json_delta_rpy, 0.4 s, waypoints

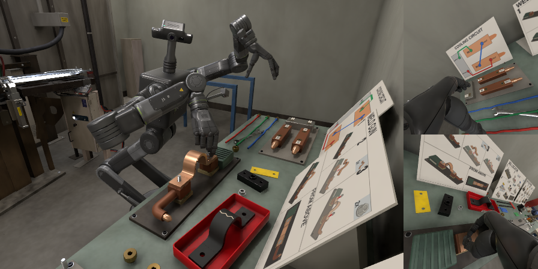R 380 -445 81, 2 0 -100, 56 -83 1, 0, tips 20 36 124, 17 59 124, 7 45 63, -10 42 56, -22 42 51. L 501 -44 267, 0 0 -100, -100 0 0, 96, tips 15 12 123, 21 -106 124, 4 -106 125, -13 -107 122, -28 -104 102. Base. Camera 538 -1095 437, -25 88 -40, 96 28 1

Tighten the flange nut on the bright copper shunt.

{"right": {"position": {"x": -2.1, "y": -0.4, "z": -3.0}, "rotation": {"roll": -0.2, "pitch": 1.0, "yaw": -4.4}, "grip": 0.00, "thumb": {"thumb_x": -4.0, "thumb_y": 2.0, "thumb_z": -1.0}, "index": {"index_x": -1.0, "index_y": -2.3, "index_z": -1.1}, "middle": {"middle_x": 0.0, "middle_y": 0.0, "middle_z": 3.0}, "ring": {"ring_x": 0.0, "ring_y": 0.2, "ring_z": 2.0}, "little": {"little_x": 1.0, "little_y": -1.0, "little_z": 2.0}}, "left": {"position": {"x": 0.5, "y": -0.1, "z": -0.4}}}
